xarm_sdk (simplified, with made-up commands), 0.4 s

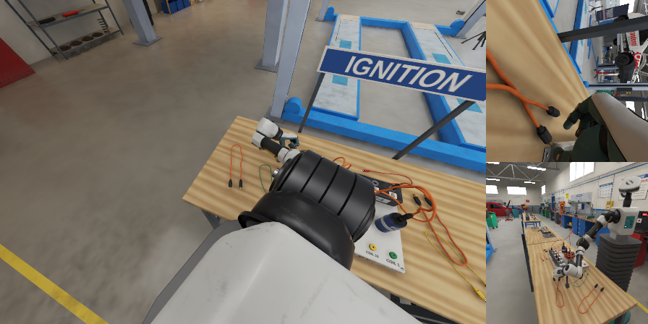R 159 -646 53, -63 15 -76, -24 -97 1, 17, tips 15 24 124, 15 69 125, 6 43 74, -10 40 66, -21 39 59. Base. Head -52 55. Camera 35 -63 736, 35 -45 -82, -79 -61 0
arm.set_servo_cartesian([158.6, -646.5, 53.1, 179.6, 40.2, -14.0])
arm.set_gripper_position(149)
arm.move_thumb(15.0, 24.4, 124.2)
arm.move_index(15.4, 69.2, 124.9)
arm.move_middle(6.4, 43.2, 74.1)
arm.move_ring(-10.2, 40.1, 65.8)
arm.move_little(-21.3, 38.7, 59.3)
base.move(0.0, 0.0, 0.0)
head.move(-52.3, 55.1)

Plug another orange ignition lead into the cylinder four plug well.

arm.set_servo_cartesian([157.3, -645.2, 36.9, 179.6, 40.2, -14.0])
arm.set_gripper_position(150)
arm.move_thumb(15.0, 24.0, 124.2)
arm.move_index(15.3, 69.3, 124.9)
arm.move_middle(6.3, 43.2, 73.6)
arm.move_ring(-10.2, 40.1, 65.9)
arm.move_little(-20.9, 38.7, 59.3)
base.move(-0.1, 0.1, 0.0)
